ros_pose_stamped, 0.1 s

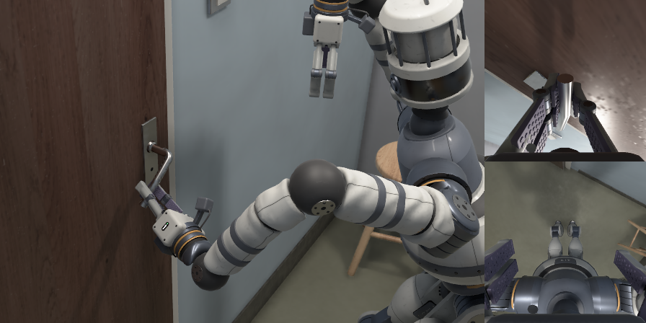R 281 2 1159, 0 0 -100, 0 -100 0, 120. L 600 160 965, 67 -73 16, 47 58 67, 15. Camera 302 1241 1775, 9 -83 -55, -99 -13 3
right_pose: {position: {x: 0.2812, y: 0.0022, z: 1.1589}, orientation: {x: -1.000, y: 0.000, z: -0.001, w: 0.000}}
right_gripper: {position: 0.1200}
left_pose: {position: {x: 0.6001, y: 0.1602, z: 0.9646}, orientation: {x: 0.459, y: 0.460, z: -0.033, w: 0.759}}
left_gripper: {position: 0.0145}

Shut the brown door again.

right_pose: {position: {x: 0.2811, y: 0.0021, z: 1.1590}, orientation: {x: -1.000, y: 0.000, z: 0.000, w: 0.001}}
left_pose: {position: {x: 0.6230, y: 0.1455, z: 0.9626}, orientation: {x: 0.448, y: 0.474, z: -0.024, w: 0.757}}
left_gripper: {position: 0.0002}
